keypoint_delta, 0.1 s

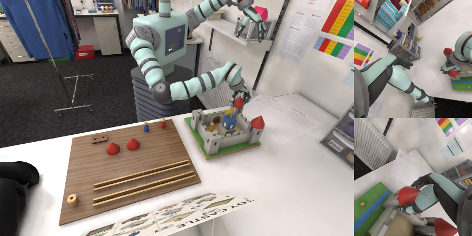R 318 483 697, 1 100 -1, 94 -1 33, 50, tips 12 7 104, 18 69 105, 3 70 105. L 321 212 801, 0 100 0, -82 0 58, 81, tips 13 10 103, 18 -89 104, 3 -90 105. Base. Camera 1567, 2 65 76, 100 -4 0

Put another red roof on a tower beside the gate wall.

R500500500496499498504499501t500499500i500501500m500502500 L500500500 B500500500
